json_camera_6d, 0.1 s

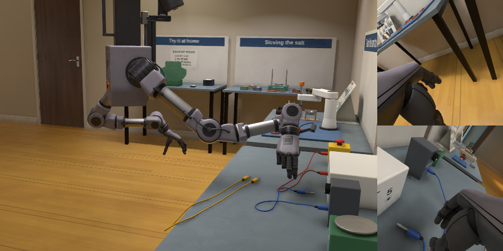R 373 172 1432, 5 98 18, -33 19 -93, 24, tips 15 27 124, 22 66 125, 5 66 125, -11 40 66, -27 38 59. L -80 154 2291, -2 98 20, -97 3 -25, 96, tips 15 12 123, 26 -105 124, 5 -106 125, -16 -106 122, -40 -102 103. Base. Camera 1301, 2 -98 -20
{"right": {"position": [0.373, 0.172, 1.432], "rotation": [0.944, 0.009, -0.330, -0.325, 0.190, -0.926], "gripper": 0.024, "thumb": [0.015, 0.027, 0.124], "index": [0.022, 0.066, 0.125], "middle": [0.005, 0.066, 0.125], "ring": [-0.011, 0.040, 0.066], "little": [-0.027, 0.038, 0.059]}, "left": {"position": [-0.080, 0.154, 2.291], "rotation": [0.249, 0.199, -0.948, -0.968, 0.033, -0.247], "gripper": 0.096, "thumb": [0.015, 0.012, 0.123], "index": [0.026, -0.105, 0.124], "middle": [0.005, -0.106, 0.125], "ring": [-0.016, -0.106, 0.122], "little": [-0.040, -0.102, 0.103]}, "base": [0.000, 0.000, 0.000]}

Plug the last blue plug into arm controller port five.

{"right": {"position": [0.371, 0.172, 1.429], "rotation": [0.944, 0.009, -0.330, -0.326, 0.188, -0.927], "gripper": 0.024, "thumb": [0.015, 0.027, 0.124], "index": [0.022, 0.065, 0.125], "middle": [0.005, 0.067, 0.125], "ring": [-0.011, 0.040, 0.065], "little": [-0.027, 0.038, 0.059]}, "left": {"position": [-0.081, 0.155, 2.288], "rotation": [0.249, 0.198, -0.948, -0.968, 0.033, -0.247], "gripper": 0.096, "thumb": [0.015, 0.012, 0.123], "index": [0.026, -0.105, 0.124], "middle": [0.005, -0.106, 0.125], "ring": [-0.016, -0.106, 0.122], "little": [-0.040, -0.102, 0.103]}, "base": [-0.001, -0.001, 0.000]}
